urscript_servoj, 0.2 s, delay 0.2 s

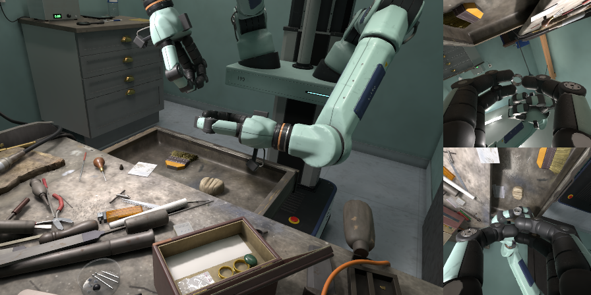R joints -33 70 -67 53 33 108 116, 740 -21 247, -4 47 -88, -97 -23 -8, 0, tips 0 -9 158, 15 5 159, -15 5 159. L joints 9 70 -1 69 50 90 85, 740 -1 178, 13 -99 -1, 94 12 31, 10, tips 0 20 159, 15 -15 160, -15 -12 160. Torso joints 452. Camera 1310 372 453, -78 -43 -45, -51 86 6
servoj([-0.5698, 1.2288, -1.1693, 0.9320, 0.5762, 1.8864, 2.0162]) # right
rq_move(255) # right
set_thumb([0.000, -0.009, 0.158]) # right
set_index([0.015, 0.005, 0.159]) # right
set_middle([-0.015, 0.005, 0.159]) # right
servoj([0.1506, 1.2274, -0.0225, 1.2020, 0.8659, 1.5793, 1.4803]) # left
rq_move(238) # left
set_thumb([0.000, 0.020, 0.159]) # left
set_index([0.015, -0.015, 0.160]) # left
set_middle([-0.015, -0.012, 0.160]) # left
set_torso([0.452])

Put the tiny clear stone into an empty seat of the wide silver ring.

servoj([-0.5991, 1.2444, -1.1658, 0.9564, 0.6058, 1.8509, 2.0374]) # right
set_thumb([0.000, -0.008, 0.157]) # right
set_index([0.015, 0.004, 0.159]) # right
set_middle([-0.015, 0.005, 0.158]) # right
rq_move(255) # left
set_thumb([0.000, 0.016, 0.157]) # left
set_index([0.015, -0.009, 0.156]) # left
set_middle([-0.015, -0.009, 0.158]) # left
